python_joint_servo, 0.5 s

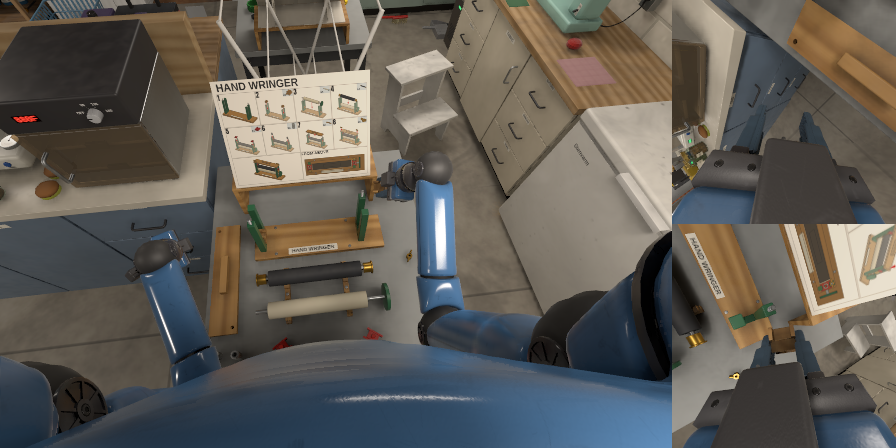R joints 6 7 109 18 -90 -85, 558 -193 243, 44 27 -86, 90 -17 41, 31. L joints 22 -6 106 0 -66 -91, 489 384 153, 51 21 -83, -78 -29 -55, 49. Torso joints 823. Base. Head -7 62. Camera 94 -8 930, 47 -6 -88, -12 -99 0
right.servo_j([0.097, 0.119, 1.898, 0.317, -1.570, -1.481])
right.gripper.move(0.031)
left.servo_j([0.390, -0.102, 1.845, -0.003, -1.159, -1.595])
left.gripper.move(0.049)
torso.move(0.823)
base.move(0.000, 0.000, 0.000)
head.move(-0.120, 1.077)

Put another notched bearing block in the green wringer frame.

right.servo_j([-0.013, 0.032, 1.999, 0.171, -1.447, -2.021])
right.gripper.move(0.025)
